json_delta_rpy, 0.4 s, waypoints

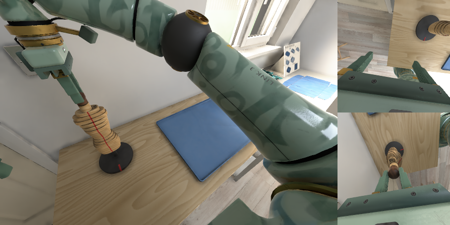R 537 57 351, 1 0 -100, -100 -3 -1, 28. L 414 256 298, 0 0 -100, 0 -100 0, 110. Base. Head -28 42. Camera 194 -39 518, 66 -35 -67, -47 -88 0

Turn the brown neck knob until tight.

{"right": {"position": {"x": -0.7, "y": -0.8, "z": -0.4}, "rotation": {"roll": -0.4, "pitch": 0.5, "yaw": -52.3}, "grip": 0.39}, "left": {"position": {"x": -0.6, "y": -0.6, "z": 0.4}, "rotation": {"roll": 0.1, "pitch": -0.1, "yaw": 0.0}}, "base": {"forward": 0.0, "left": 0.1, "turn_left": 0.0}}
